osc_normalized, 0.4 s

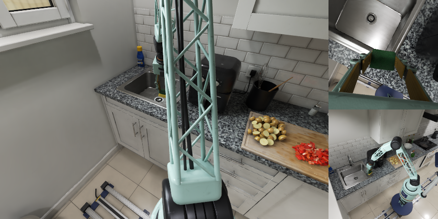R 472 -608 1032, 6 -19 -98, -94 -35 1, 79. Base. Camera 25 138 1605, 40 -65 -65, -85 -53 0

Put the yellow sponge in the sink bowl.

[0.367, -0.452, -0.171, -0.029, -0.008, 0.075, 0.11, 0.000, 0.000, 0.000]
